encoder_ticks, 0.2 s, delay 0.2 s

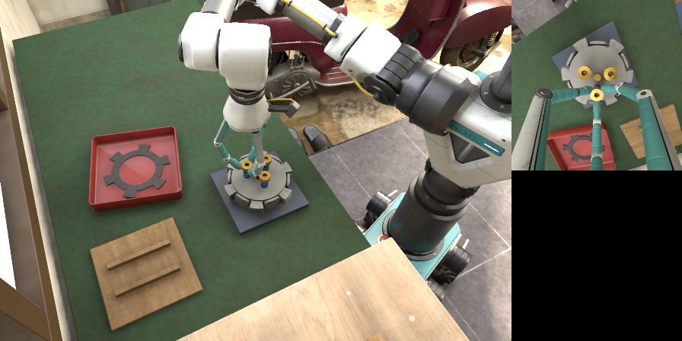R joints -7 109 45 116 -67 98 -154, 455 -317 103, 0 0 -100, 98 22 0, 17, tips 0 -15 199, 14 7 199, -13 8 199. Torso joints 131. Camera 817 47 787, -43 -40 -81, -70 72 2
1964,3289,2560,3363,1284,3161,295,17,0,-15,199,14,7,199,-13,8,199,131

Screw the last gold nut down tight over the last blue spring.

2021,3308,2487,3364,1300,3135,962,3,0,4,192,-12,-7,188,9,-5,189,131
